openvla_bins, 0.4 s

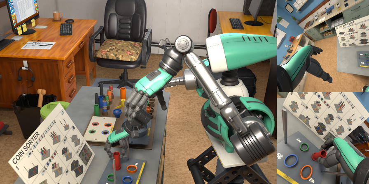R -93 273 1434, 0 90 44, -100 -4 6, 22, tips 15 27 124, 24 64 126, 5 65 125, -10 43 55, -22 42 51. L 23 54 994, -1 89 46, 93 -16 33, 96, tips 15 12 123, 21 -106 124, 4 -106 125, -13 -107 122, -28 -104 102. Base. Camera 977, 1 -89 -45

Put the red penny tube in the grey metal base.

128 133 131 128 128 128 19 128 128 128 128 128 128 128 128 128 128 128 128 128 128 128 128 128 128 128 128 128 255 128 128 128 128 128 128 128 128 128 128 128 128 128 128 128 128 128 128
